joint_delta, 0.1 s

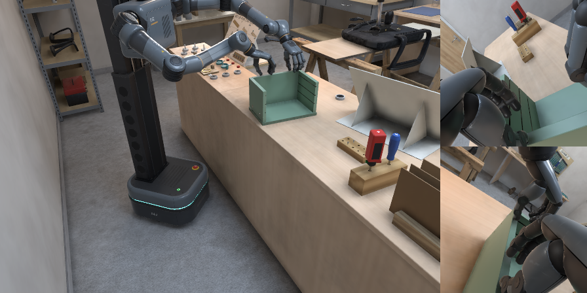R joints 53 21 -60 90 26 -61 45, 614 111 197, 13 8 -99, 84 52 15, 27, tips 16 27 123, 26 70 124, 6 70 124, -15 71 121. L joints 77 55 -87 73 104 -27 -11, 737 185 198, 12 -8 -99, -77 62 -15, 29, tips 16 -24 123, 26 -70 125, 6 -70 124, -15 -70 121. Torso joints 687. Base. Camera 1067 -1478 814, -35 77 -54, 92 38 -6

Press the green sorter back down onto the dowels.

R491487486465490526503518t506481502i500500500m500500500r500500500 L470468518453524502452504t503505501i500500500m500499500r500500500 T498 B500500500
